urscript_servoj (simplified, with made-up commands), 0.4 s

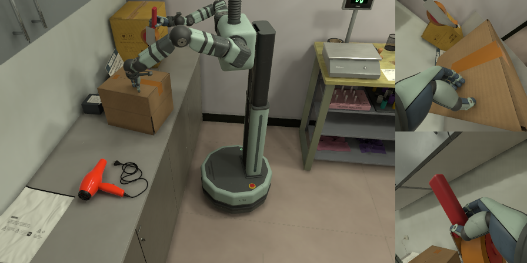R joints 86 99 78 122 -23 -10 -32, 479 -303 1240, 45 89 -11, 82 -36 44, 15, tips 12 24 104, 17 54 105, 2 50 105, -11 47 102. L joints 122 11 7 72 -35 -43 -61, 573 115 1066, 0 0 -100, -14 99 0, 39, tips 14 -14 105, 17 -65 105, 4 -66 105, -10 -66 102. Torso joints 824. Base. Camera 350 1501 1895, -4 -76 -64, -99 9 -4
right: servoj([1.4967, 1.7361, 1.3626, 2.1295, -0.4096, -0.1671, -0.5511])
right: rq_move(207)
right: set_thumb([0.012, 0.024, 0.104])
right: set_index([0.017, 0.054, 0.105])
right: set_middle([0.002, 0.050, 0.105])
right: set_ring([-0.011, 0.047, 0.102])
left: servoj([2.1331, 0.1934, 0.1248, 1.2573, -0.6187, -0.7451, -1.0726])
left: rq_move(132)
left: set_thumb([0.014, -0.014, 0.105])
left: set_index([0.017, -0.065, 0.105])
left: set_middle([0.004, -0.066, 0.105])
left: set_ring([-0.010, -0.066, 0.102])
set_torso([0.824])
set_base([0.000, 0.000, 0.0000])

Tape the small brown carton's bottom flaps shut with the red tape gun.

right: servoj([1.6019, 1.4470, 1.4493, 2.0377, -0.2650, 0.0389, -0.4809])
right: rq_move(255)
right: set_thumb([0.015, 0.069, 0.075])
right: set_index([0.016, 0.025, 0.090])
right: set_middle([0.004, 0.033, 0.095])
right: set_ring([-0.010, 0.040, 0.099])
left: servoj([2.1151, 0.1952, 0.1226, 1.2564, -0.6182, -0.7404, -1.0798])
left: rq_move(126)
left: set_thumb([0.011, -0.013, 0.105])
left: set_index([0.018, -0.068, 0.106])
left: set_middle([0.004, -0.065, 0.106])
left: set_ring([-0.010, -0.067, 0.102])
set_base([0.000, 0.000, -0.0002])
